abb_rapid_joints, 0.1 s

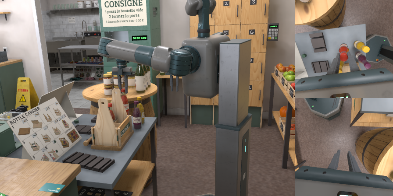R joints 106 75 -123 111 -93 72 -66, 491 -491 154, 0 0 -100, 98 20 0, 30. L joints 100 4 -107 76 -77 76 -2, 650 -61 229, 0 0 -100, -95 -32 0, 29. Torso joints 746. Base. Camera -540 1442 724, 53 -80 -28, -84 -54 -5
T_ROB_R: MoveAbsJ [105.7,75.1,-122.9,111.2,-93.0,72.0,-65.9], vmax, fine, tool0;
T_ROB_R: g_MoveTo 29.9;
T_ROB_L: MoveAbsJ [99.6,3.9,-107.4,75.8,-76.6,76.1,-2.3], vmax, fine, tool0;
T_ROB_L: g_MoveTo 29.5;
Set_torso [745.6];
Set_base [0.0,0.0,0.0];

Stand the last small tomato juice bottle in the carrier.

T_ROB_R: MoveAbsJ [105.8,75.2,-122.8,111.2,-93.0,72.1,-66.0], vmax, fine, tool0;
T_ROB_L: MoveAbsJ [106.0,7.5,-105.2,82.7,-72.5,79.3,0.4], vmax, fine, tool0;
T_ROB_L: g_MoveTo 0.2;
Set_base [-0.1,0.1,0.0];
